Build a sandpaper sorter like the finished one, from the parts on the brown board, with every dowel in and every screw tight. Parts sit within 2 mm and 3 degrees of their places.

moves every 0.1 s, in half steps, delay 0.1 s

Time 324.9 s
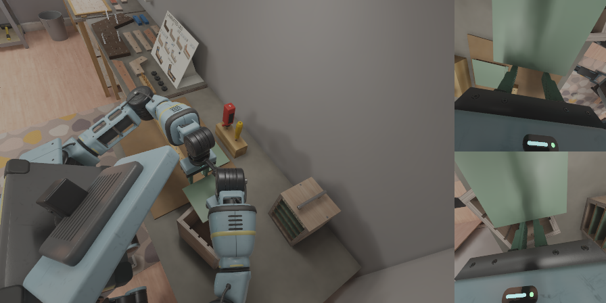C553 R518687326501600498584500554014e514648253 L494687359499600502417500444050e442649414

hold
hold
hold
hold
hold
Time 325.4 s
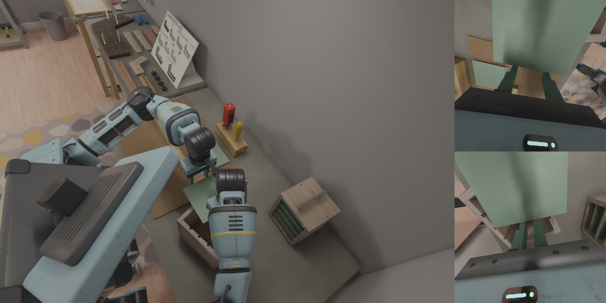C553 R518687326501600498584500554014e514648252 L494687359499600502417500444050e442649413

hold
R490498512 L503498493
hold
R490498512 L503498493
L505498491495500496500
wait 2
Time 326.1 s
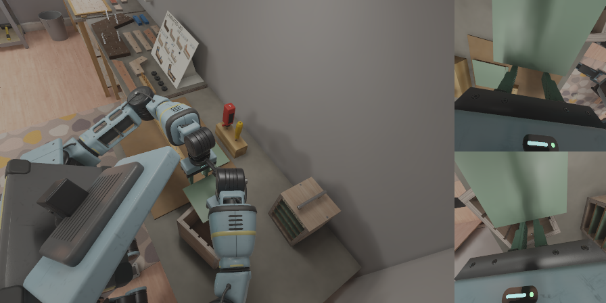C553 R517687327501600498584500554014e514648252 L494687360499600502417500444050e442649414

hold
R490520512503498503500 L503510490495498496500
R490540515503496503500 L502522491
R490538515 L503528493495498496500
R491520511 L503526493494498495500
R491510511 L503520490
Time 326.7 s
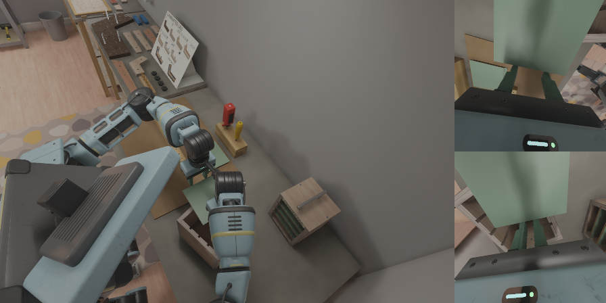C553 R517694327501600497583501556014e515651253 L493691360500600501418500443050e442652415

R491508508 L505514491
R495504503 L506512489
R498502499 L505510491
R501500496 L503506497
R503498493 L497502503
